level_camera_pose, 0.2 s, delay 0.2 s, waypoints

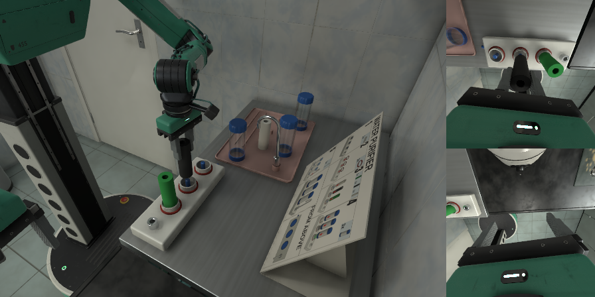R -289 364 172, 0 100 0, -38 0 -93, 110. L -108 449 548, -1 100 0, -59 0 -80, 37. Base. Camera 1429, 0 63 78, 100 1 0
R428591293500600500462500407110 L473612387499600500441500420037 B500500500

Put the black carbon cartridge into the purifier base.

L473619387500600500440500420028
